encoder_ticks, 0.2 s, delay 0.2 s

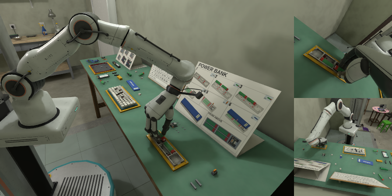R joints 1 50 72 -52 111 122, 616 -95 39, 1 -1 -100, -90 -44 0, 12, tips 22 49 177, 34 83 178, 9 83 178, -15 61 80, -31 59 72. Torso joints 523. Base. Camera 528 -659 557, 5 86 -50, 100 -8 -3
2063,2620,2872,1452,3306,3434,12,22,49,177,34,83,178,9,83,178,-15,61,80,-31,59,72,523,0,0,2048

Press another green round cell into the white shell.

2063,2629,2872,1459,3294,3443,0,22,62,173,33,79,177,8,77,175,-15,62,79,-30,59,73,523,0,0,2048
